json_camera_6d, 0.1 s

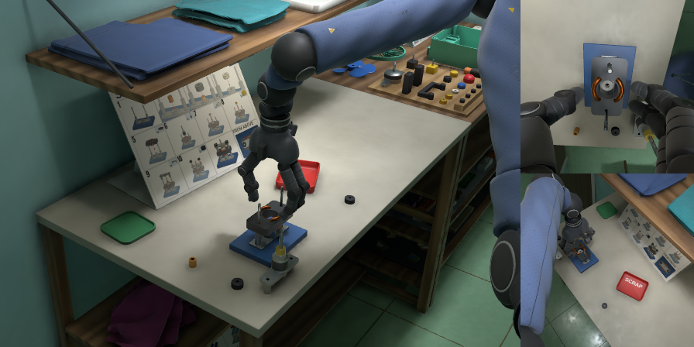R 23 58 1470, -4 86 51, 81 32 -48, 67, tips 0 -46 177, 15 44 178, -15 45 178. Base. Camera 904, 3 -86 -50
{"arm": {"position": [0.023, 0.058, 1.470], "rotation": [0.579, -0.394, 0.714, 0.815, 0.319, -0.484], "gripper": 0.067, "thumb": [0.000, -0.046, 0.177], "index": [0.015, 0.044, 0.178], "middle": [-0.015, 0.045, 0.178]}, "base": [0.000, 0.000, 0.000]}

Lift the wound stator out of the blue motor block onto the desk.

{"arm": {"position": [0.022, 0.079, 1.482], "rotation": [0.578, -0.394, 0.715, 0.815, 0.321, -0.483], "gripper": 0.068, "thumb": [0.000, -0.046, 0.177], "index": [0.015, 0.044, 0.178], "middle": [-0.015, 0.045, 0.178]}, "base": [0.000, 0.000, 0.000]}
